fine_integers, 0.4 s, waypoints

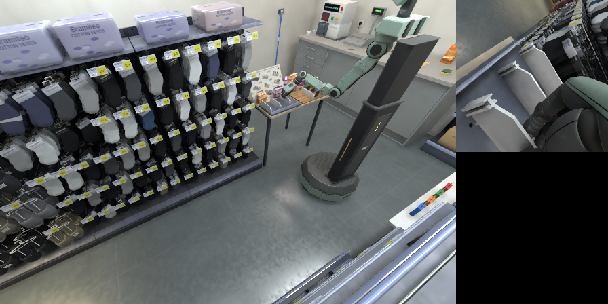R 604 300 881, 38 4 -93, -12 99 -1, 0, tips 19 46 148, 31 64 149, 7 64 150, -14 51 67. Base. Camera -870 1412 1900, 67 -20 -71, -35 -93 -6
60442,29974,88126,-1695,27484,247,0,1919,4569,14831,3079,6440,14929,677,6352,14994,-1376,5112,6720,0,0,0

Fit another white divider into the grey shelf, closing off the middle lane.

60329,30015,86883,-2306,27308,485,0,2217,7001,13857,2835,5416,14511,652,5065,14308,-1373,5115,6711,3,0,-1
